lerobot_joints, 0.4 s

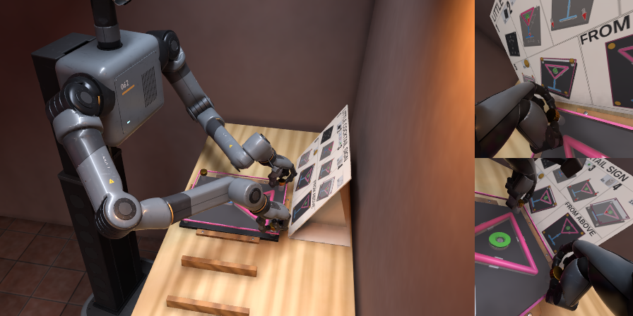R joints 41 38 -69 96 36 -45 30, 556 -6 36, -2 0 -100, 73 69 -1, 8, tips 17 30 106, 26 64 108, 6 44 72, -13 40 64. L joints 12 24 -39 99 -10 -100 98, 514 214 37, -1 0 -100, -52 -86 0, 10, tips 17 -28 107, 26 -64 108, 6 -44 74, -13 -40 66. Torso joints 784. Base. Camera 797 -938 1006, -29 75 -59, 93 37 1
{"right_j1.pos": 41.1, "right_j2.pos": 38.2, "right_j3.pos": -68.7, "right_j4.pos": 96.4, "right_j5.pos": 35.9, "right_j6.pos": -44.7, "right_j7.pos": 29.7, "right_grip.pos": 8, "right_thumb_x.pos": 16.5, "right_thumb_y.pos": 29.8, "right_thumb_z.pos": 106.3, "right_index_x.pos": 25.6, "right_index_y.pos": 64.4, "right_index_z.pos": 107.7, "right_middle_x.pos": 5.6, "right_middle_y.pos": 43.9, "right_middle_z.pos": 72.0, "right_ring_x.pos": -13.2, "right_ring_y.pos": 40.3, "right_ring_z.pos": 64.2, "left_j1.pos": 12.0, "left_j2.pos": 23.9, "left_j3.pos": -39.3, "left_j4.pos": 99.4, "left_j5.pos": -10.4, "left_j6.pos": -99.8, "left_j7.pos": 97.8, "left_grip.pos": 10, "left_thumb_x.pos": 17.5, "left_thumb_y.pos": -27.7, "left_thumb_z.pos": 106.9, "left_index_x.pos": 25.5, "left_index_y.pos": -64.0, "left_index_z.pos": 108.5, "left_middle_x.pos": 5.6, "left_middle_y.pos": -44.0, "left_middle_z.pos": 73.7, "left_ring_x.pos": -13.1, "left_ring_y.pos": -40.3, "left_ring_z.pos": 65.5, "t1.pos": 784.4, "forward.pos": 0.0, "left.pos": 0.0, "turn_left.pos": 0.0}

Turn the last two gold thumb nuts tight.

{"right_j1.pos": 30.8, "right_j2.pos": 21.6, "right_j3.pos": -61.0, "right_j4.pos": 91.7, "right_j5.pos": 1.7, "right_j6.pos": -76.2, "right_j7.pos": 76.9, "right_grip.pos": 0, "right_thumb_x.pos": 18.5, "right_thumb_y.pos": 40.8, "right_thumb_z.pos": 102.3, "right_index_x.pos": 24.6, "right_index_y.pos": 52.4, "right_index_z.pos": 102.8, "right_middle_x.pos": 5.6, "right_middle_y.pos": 43.9, "right_middle_z.pos": 67.4, "right_ring_x.pos": -13.2, "right_ring_y.pos": 40.3, "right_ring_z.pos": 59.5, "left_j1.pos": 7.7, "left_j2.pos": 45.5, "left_j3.pos": -42.0, "left_j4.pos": 111.4, "left_j5.pos": 5.5, "left_j6.pos": -65.5, "left_j7.pos": 64.0, "left_grip.pos": 0, "left_thumb_x.pos": 19.1, "left_thumb_y.pos": -40.9, "left_thumb_z.pos": 102.8, "left_index_x.pos": 24.5, "left_index_y.pos": -51.1, "left_index_z.pos": 103.1, "left_middle_x.pos": 5.6, "left_middle_y.pos": -44.0, "left_middle_z.pos": 69.4, "left_ring_x.pos": -13.1, "left_ring_y.pos": -40.0, "left_ring_z.pos": 61.3, "t1.pos": 784.0, "forward.pos": 0.0, "left.pos": 0.0, "turn_left.pos": 0.0}
